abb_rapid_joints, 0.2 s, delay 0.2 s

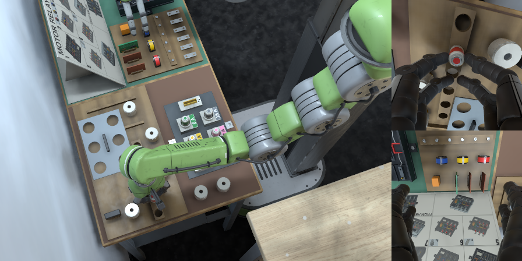R joints 22 -33 88 61 113 156 2, 415 -330 208, 0 0 -100, 0 100 0, 126, tips 18 -74 147, 18 74 147, -18 74 147, -18 -74 147. L joints -4 12 15 77 133 130 -33, 527 164 53, 0 0 -100, 98 18 0, 17, tips 19 16 147, 18 -17 147, -18 -11 145, -18 8 144. Torso joints 780. Base. Camera 513 488 1261, -13 -35 -93, -94 33 1
T_ROB_R: MoveAbsJ [21.6,-33.0,88.2,60.9,113.1,155.7,1.6], vmax, fine, tool0;
T_ROB_R: g_MoveTo 126.1;
T_ROB_R: Set_thumb [18.4,-73.8,146.7];
T_ROB_R: Set_index [18.4,73.7,146.7];
T_ROB_R: Set_middle [-18.4,73.7,146.7];
T_ROB_R: Set_ring [-18.4,-73.7,146.7];
T_ROB_L: MoveAbsJ [-4.2,11.5,15.3,76.9,132.7,130.4,-32.9], vmax, fine, tool0;
T_ROB_L: g_MoveTo 17.3;
T_ROB_L: Set_thumb [18.6,16.1,146.9];
T_ROB_L: Set_index [18.4,-17.1,146.7];
T_ROB_L: Set_middle [-18.4,-11.4,144.7];
T_ROB_L: Set_ring [-18.4,8.1,144.4];
Set_torso [780.3];
Set_base [0.0,0.0,0.0];

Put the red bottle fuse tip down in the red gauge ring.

T_ROB_L: MoveAbsJ [-4.2,11.2,16.4,77.3,131.4,132.4,-34.2], vmax, fine, tool0;
T_ROB_L: g_MoveTo 2.5;
T_ROB_L: Set_thumb [18.6,9.3,144.9];
T_ROB_L: Set_index [18.4,-7.7,143.8];
T_ROB_L: Set_middle [-18.4,-8.6,144.0];
T_ROB_L: Set_ring [-18.4,5.6,143.7];
